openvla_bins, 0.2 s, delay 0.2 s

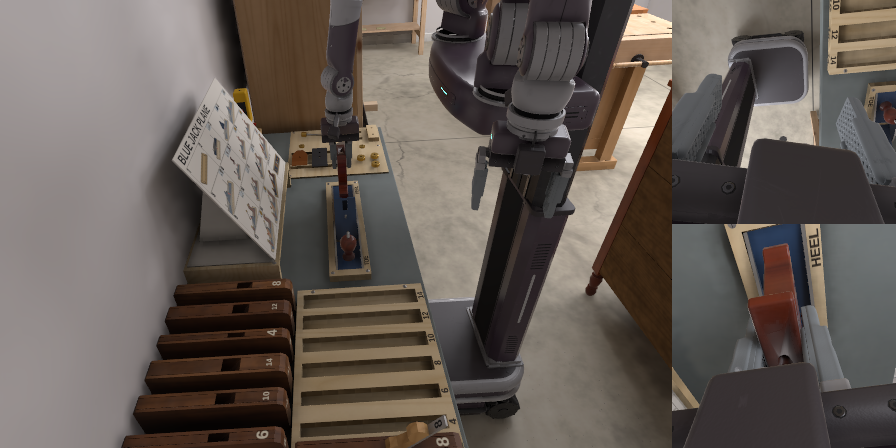R 15 -167 1167, 5 78 62, 100 -6 -1, 28. L 267 -32 657, 4 78 63, -97 -12 21, 94. Base. Camera 716, -5 -78 -62

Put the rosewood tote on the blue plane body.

128 129 129 128 128 128 0 128 128 128 128 128 128 255 128 128 128
